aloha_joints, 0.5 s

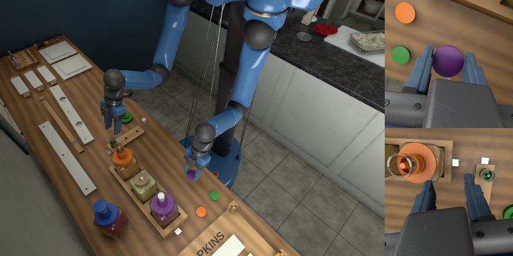R joints -19 32 96 -2 -108 5, 623 -35 1125, 34 8 -94, 22 -97 -1, 42. L joints 12 0 120 1 -99 -3, 480 298 1010, 34 6 -94, 16 -99 0, 43. Torso joints 794. Base. Camera 803 640 1913, -43 -45 -78, -74 68 1
[0.212, -0.002, 2.089, 0.015, -1.736, -0.046, 0.45, -0.333, 0.551, 1.683, -0.034, -1.880, 0.093, 0.44, 0.794, 0.000, 0.000, 0.000]

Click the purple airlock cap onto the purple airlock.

[0.197, 0.361, 1.957, 0.015, -1.958, -0.041, 0.32, -0.135, 0.317, 1.832, -0.030, -1.800, 0.067, 0.44, 0.794, 0.000, 0.000, 0.000]
